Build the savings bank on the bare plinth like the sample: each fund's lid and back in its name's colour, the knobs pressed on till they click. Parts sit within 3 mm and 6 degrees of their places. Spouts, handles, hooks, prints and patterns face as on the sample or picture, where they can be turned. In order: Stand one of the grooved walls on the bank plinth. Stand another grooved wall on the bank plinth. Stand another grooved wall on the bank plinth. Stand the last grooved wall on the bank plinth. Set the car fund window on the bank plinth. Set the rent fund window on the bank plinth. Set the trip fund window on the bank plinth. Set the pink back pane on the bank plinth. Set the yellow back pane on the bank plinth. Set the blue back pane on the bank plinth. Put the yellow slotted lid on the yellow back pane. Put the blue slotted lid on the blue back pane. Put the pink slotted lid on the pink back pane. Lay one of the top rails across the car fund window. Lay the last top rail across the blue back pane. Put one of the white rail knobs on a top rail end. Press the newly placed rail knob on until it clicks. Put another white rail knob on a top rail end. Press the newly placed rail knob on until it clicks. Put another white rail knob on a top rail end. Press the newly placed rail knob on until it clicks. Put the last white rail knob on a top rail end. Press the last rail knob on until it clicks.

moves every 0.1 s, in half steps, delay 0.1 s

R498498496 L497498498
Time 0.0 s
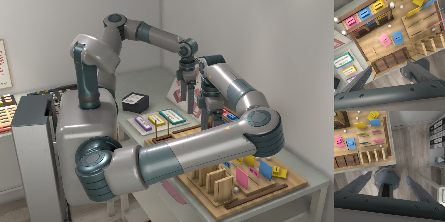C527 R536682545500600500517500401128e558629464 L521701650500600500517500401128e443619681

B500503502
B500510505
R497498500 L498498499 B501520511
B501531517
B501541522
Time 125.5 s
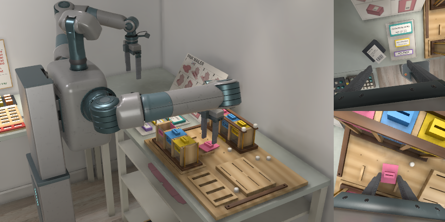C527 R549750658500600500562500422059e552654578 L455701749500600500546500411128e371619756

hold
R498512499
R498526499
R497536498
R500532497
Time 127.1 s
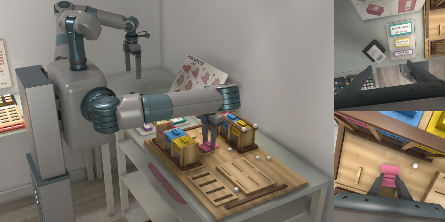C527 R548756658500600500562500422042e552657579 L455701749500600500546500411128e371619756

R494426498e498456496
R483402500500502500500e496444495
R464390501500504500500e493436500
R441390506500506500500e490438503
R421400506500508500500e485438517
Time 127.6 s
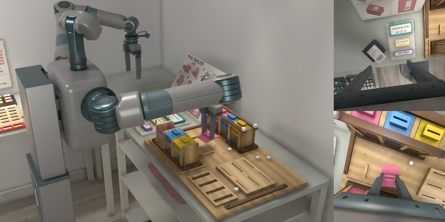C527 R546741659500600501562501421042e552647577 L455701749500600500546500411128e371619756

R404416509500510500500
R391430509499512502500
R383446510499514502500
R377460511499514502500
R376476513500514500500
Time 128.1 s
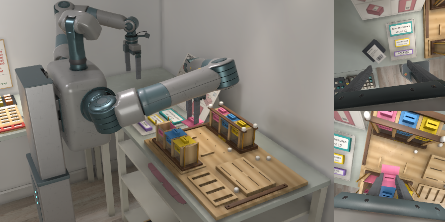C527 R526724661500600500555500417042e548634581 L454701749500600500546500411128e371619756

R379490512499512502500e471476563
R396508510499512502500
R418520507
R449530502502506501500
R476528499
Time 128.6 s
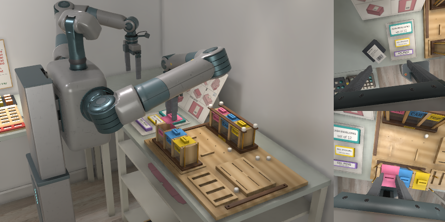C527 R503722664500600500548499412042e542629594 L454701749500600500546500411128e371618756

R492520497
hold
hold
hold
R500506497
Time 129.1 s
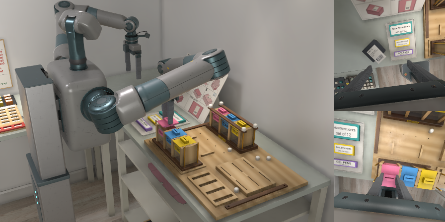C527 R500727664500600500546500411042e542632596 L455701749500600500546500411128e371618756

R500516497
R501522496
R500522497
R500520497
R498518496
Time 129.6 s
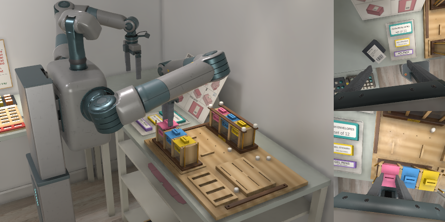C527 R500730664500600500546500411042e543634596 L455701749500600500546500411128e371618756

R500512497
hold
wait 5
R498500496
hold
hold
